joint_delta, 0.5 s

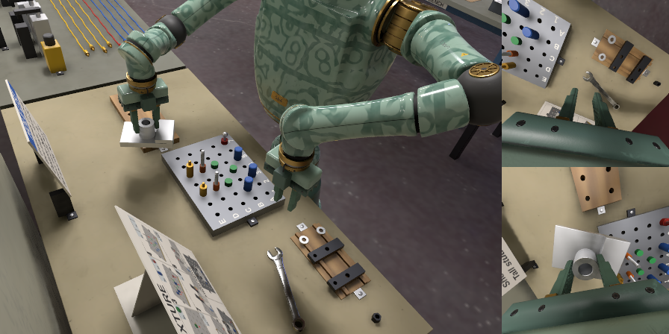R joints 51 22 -47 91 104 -142 24, 480 -156 1040, 1 -2 -100, -97 22 -2, 42. L joints 107 51 -127 116 -113 75 -133, 387 254 1049, -1 1 -100, -8 100 1, 28. Torso joints 471. Base. Camera 871 563 1681, -54 -47 -69, -72 68 10

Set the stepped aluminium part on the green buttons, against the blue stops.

R556521388615599507236488 L500500500501499500501500 B500500500
